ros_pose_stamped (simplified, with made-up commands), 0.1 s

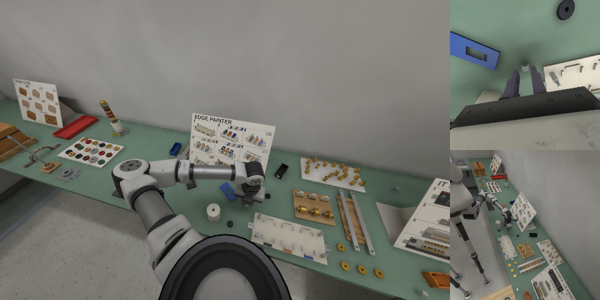R 546 -98 51, 0 -1 -100, -29 -96 1, 24. Base. Head 0 46. Camera 251 0 689, 70 0 -72, 0 -100 0
pose: {position: {x: 0.5459, y: -0.0976, z: 0.0506}, orientation: {x: 0.989, y: -0.145, z: 0.001, w: 0.005}}
gripper: {position: 0.0239}
base: {forward: 0.0000, left: 0.0000, turn_left: 0.000}
head: {pan: 0.001, tilt: 0.799}

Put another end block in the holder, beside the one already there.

pose: {position: {x: 0.5454, y: -0.0978, z: 0.0398}, orientation: {x: 0.988, y: -0.153, z: 0.004, w: 0.004}}
base: {forward: 0.0002, left: 0.0001, turn_left: 0.000}
